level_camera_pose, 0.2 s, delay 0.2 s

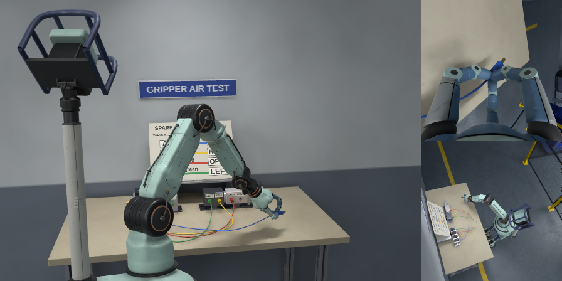R 278 728 1679, 63 73 26, 67 -34 -66, 1, tips 0 -9 133, 6 3 130, -8 6 133. Base. Camera 804, 0 24 97, 100 0 0
R570682670563573526567466434001t500500500i500500500m500500500 B500500500

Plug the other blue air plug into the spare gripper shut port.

R563679679553572543583466455000t500506496i496497497m507494494
